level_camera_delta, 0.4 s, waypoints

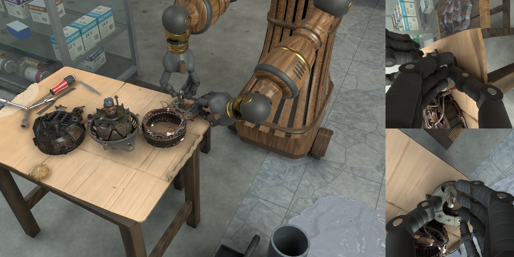R -52 690 915, 0 100 0, 96 0 26, 21, tips 0 -20 145, 23 17 146, 0 18 147, -23 18 146. L 14 716 857, -55 54 64, 34 84 -42, 0, tips 0 7 144, 23 -4 146, 0 -7 147, -23 -8 148. Camera 1242, -1 68 74, 100 2 0

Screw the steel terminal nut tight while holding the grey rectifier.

R500500500500500500488t500507500i500492500m500495500r500493500 L500501500500500500500t500498500i500500500m500504499r500504498
